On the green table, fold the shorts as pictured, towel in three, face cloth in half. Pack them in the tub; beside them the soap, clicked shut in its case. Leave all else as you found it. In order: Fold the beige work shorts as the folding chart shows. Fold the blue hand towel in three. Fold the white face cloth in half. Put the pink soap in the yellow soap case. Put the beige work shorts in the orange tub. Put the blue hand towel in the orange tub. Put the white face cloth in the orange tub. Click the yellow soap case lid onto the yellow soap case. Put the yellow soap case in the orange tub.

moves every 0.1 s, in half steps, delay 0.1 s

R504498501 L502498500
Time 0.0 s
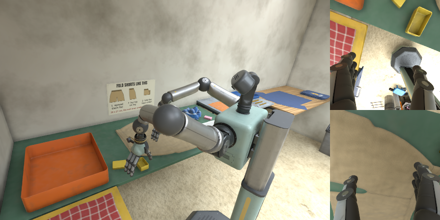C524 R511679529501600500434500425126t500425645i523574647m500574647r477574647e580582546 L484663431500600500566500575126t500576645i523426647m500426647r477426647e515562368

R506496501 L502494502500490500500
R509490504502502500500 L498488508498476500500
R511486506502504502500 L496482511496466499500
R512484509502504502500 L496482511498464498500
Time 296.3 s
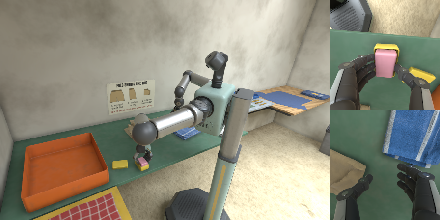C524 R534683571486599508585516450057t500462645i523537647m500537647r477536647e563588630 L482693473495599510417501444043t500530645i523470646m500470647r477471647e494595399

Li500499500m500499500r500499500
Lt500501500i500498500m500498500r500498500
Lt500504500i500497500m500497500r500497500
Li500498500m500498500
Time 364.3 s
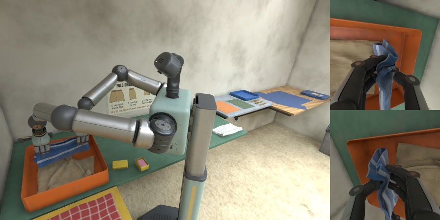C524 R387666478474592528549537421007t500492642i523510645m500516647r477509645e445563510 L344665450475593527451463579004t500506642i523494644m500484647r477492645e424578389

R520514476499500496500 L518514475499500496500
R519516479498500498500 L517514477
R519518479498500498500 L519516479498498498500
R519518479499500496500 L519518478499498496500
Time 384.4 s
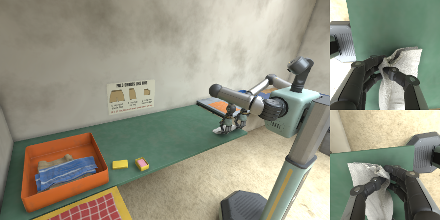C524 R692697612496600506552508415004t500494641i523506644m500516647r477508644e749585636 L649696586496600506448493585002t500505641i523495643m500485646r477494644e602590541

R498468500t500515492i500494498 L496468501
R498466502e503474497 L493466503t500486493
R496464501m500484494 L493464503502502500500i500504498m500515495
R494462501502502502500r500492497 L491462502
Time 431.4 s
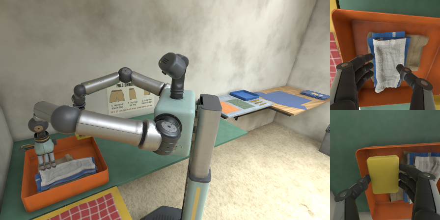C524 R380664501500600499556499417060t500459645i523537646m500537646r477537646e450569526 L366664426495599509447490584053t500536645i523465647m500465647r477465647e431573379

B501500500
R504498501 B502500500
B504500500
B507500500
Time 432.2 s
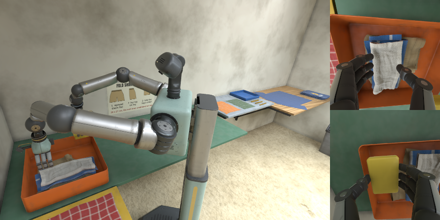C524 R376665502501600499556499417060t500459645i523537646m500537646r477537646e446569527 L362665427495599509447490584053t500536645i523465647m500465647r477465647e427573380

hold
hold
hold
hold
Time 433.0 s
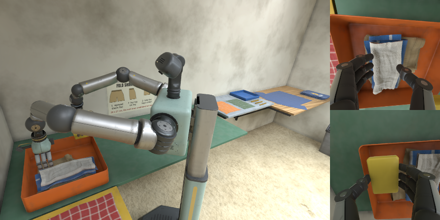C524 R376664502500600499556499417060t500459644i523537646m500537646r477537646e446569527 L362664427495599509447490584053t500536645i523465647m500465647r477465647e427573380

hold
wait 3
R504502501
R504508499
R506516499
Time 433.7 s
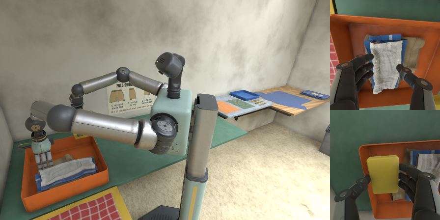C524 R376665502500600499556499417060t500459645i523537646m500537646r477537646e446569527 L362664427495599509447490584053t500536645i523465647m500465647r477465647e427573380

R506522499
R506530501e490536500
R506534501
R506538501
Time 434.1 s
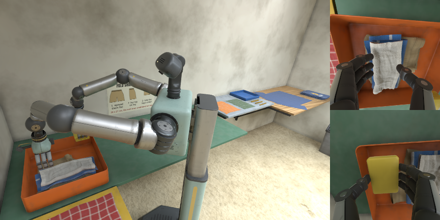C524 R377670501500600499556499417060t500459645i523537646m500537646r477537646e445573528 L362664427495599509447490584053t500536645i523465647m500465647r477465647e427573380

R506540499
R507544497500502500500
R504544499
R504542499
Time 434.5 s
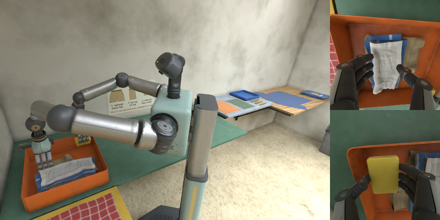C524 R377679501500600499555499417060t500459645i523537646m500537646r477537646e443579528 L362664427495599509447490584053t500536645i523465647m500465647r477465647e427573380

R504540501
R504536501
R504534501
R504526499
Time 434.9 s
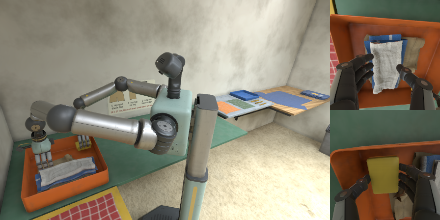C524 R377689501501600499555499416060t500459645i523537646m500537646r477537646e442585528 L362664427495599509447490584053t500536645i523465647m500465647r477465647e427573380

R504522501
R504514501
R504510501e497524495
R504506501
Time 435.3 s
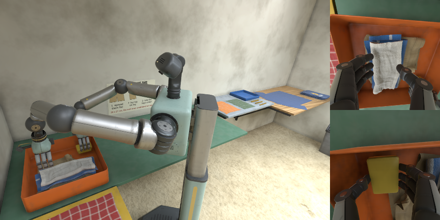C524 R378694501500600499555499417060t500459644i523537646m500537646r477537646e442589527 L362664427495599509447490584053t500536645i523465647m500465647r477465647e427573380

R503504503
R502502500
R504502499
R504502501
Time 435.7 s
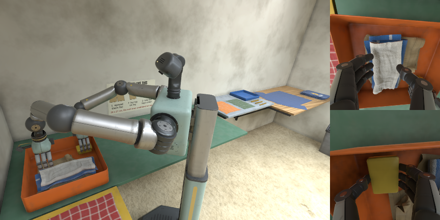C524 R377696501500600499555499417060t500459645i523537646m500537646r477537646e442591527 L362664427495599509447490584053t500536645i523465647m500465647r477465647e427573380

R504502501
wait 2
Rt500514498i500493499m500493499r500493499
R504500501t500499500i500499500m500499500r500499500
Ri500501500m500501500r500501500
R504498501
Rt500501500i500501500m500501500r500501500
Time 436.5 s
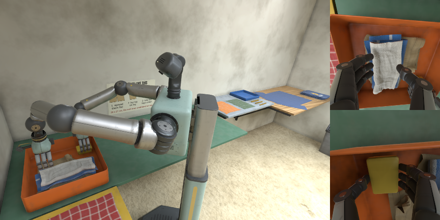C524 R378696501500600499555499417064t500457645i523538646m500538646r477538646e442592527 L362664427495599509447490584053t500536645i523465647m500465647r477465647e427573380

Rt500499500i500501500m500501500r500501500
Rt500498500i500503500m500503500r500503500
hold
Ri500502500m500502500r500502500
Rt500499500i500502500m500502500r500502500
Rt500497500i500504500m500504500r500504500
Rt500498500
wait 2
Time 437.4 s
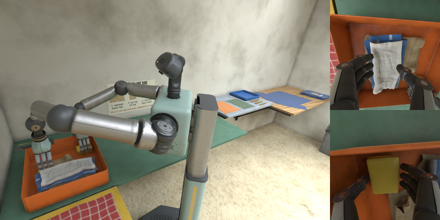C524 R378696501500600499555499417073t500454645i523544646m500544646r477544646e442592527 L362664427495599509447490584053t500536645i523465647m500465647r477465647e427573380

R502496500t500498500i500503500m500503500r500503500
R502492500
R504484501502500500500
R504474501m500501500
R504460501
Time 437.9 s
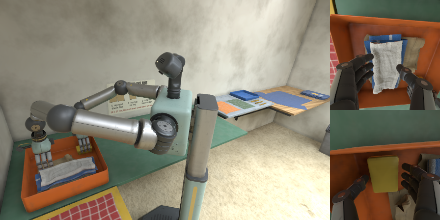C524 R378694501500600500555500417077t500452645i523547646m500546646r477546646e442591527 L362664427495599509447490584053t500536645i523465647m500465647r477465647e427573380

R504450501t500499500r500501500
R506440501t500498500i500501500m500501500
R504430499
R509424496t500497500i500503500m500503500r500503500
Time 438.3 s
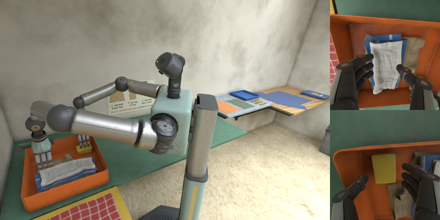C524 R378684501500600500555500417078t500452645i523547646m500547646r477547646e443584529 L362664427495599509447490584053t500536645i523465647m500465647r477465647e427573380

R514422493t500499500i500501500m500501500r500501500
R519424490t500496500i500504500m500504500r500504500
R523426489t500499500i500501500m500501500r500501500
R525434487t500496500i500504500m500504500r500504500
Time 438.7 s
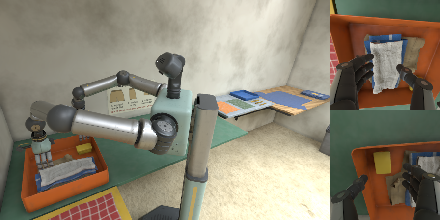C524 R380668499500600500555500417081t500450645i523549646m500549646r477549646e445574531 L362664427495599509447490584053t500536645i523465647m500465647r477465647e427573380

R526442485500500500500t500499500i500501500m500500501r500501500e513458497
R526454485t500496500i500504500m500504500r500504500e513460497
R525464487t500495500i500505500m500505500r500505500
R518480494m500505500
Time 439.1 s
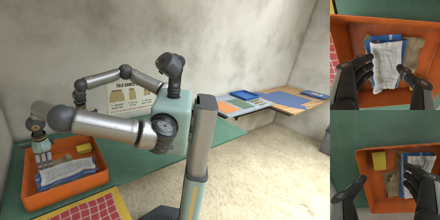C524 R384655496500600500555500417086t500447645i523551646m500551646r477551647e449565532 L362664427495599509447490584053t500536645i523465647m500465647r477465647e427573380

hold
hold
hold
R497502493498508500500t500504500i500498500m500498500r500498500e496502483 L507494497t500501500i500499500r500499500
